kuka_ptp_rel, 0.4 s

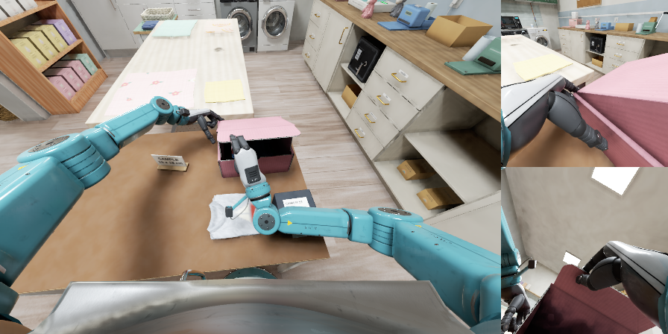R joints 43 20 -87 104 -89 -70 109, 462 46 1035, 93 37 -8, 8 1 100, 0, tips 15 43 124, 16 54 125, 7 45 63. L joints 74 25 -78 42 123 -43 -13, 652 128 897, -19 -62 -76, -96 29 0, 73, tips 15 12 123, 14 -108 123, 7 -43 74. Torso joints 319. Base. Head 0 54. Camera 136 0 1364, 58 0 -81, 0 -100 0

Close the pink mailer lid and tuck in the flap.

R: PTP_REL {A1 0.21, A2 -0.11, A3 -0.24, A4 -1.54, A5 -0.90, A6 0.08, A7 1.68}
R: SET_thumb({thumb_x 0.7, thumb_y 1.4, thumb_z -1.1})
R: SET_index({index_x 0.0, index_y 0.6, index_z 1.1})
L: PTP_REL {A1 -0.01, A2 -0.05, A3 0.03, A4 -0.12, A5 0.03, A6 -0.05, A7 -0.08}
L: GRIP(57.6)
L: SET_index({index_x 1.0, index_y 2.8, index_z 0.7})
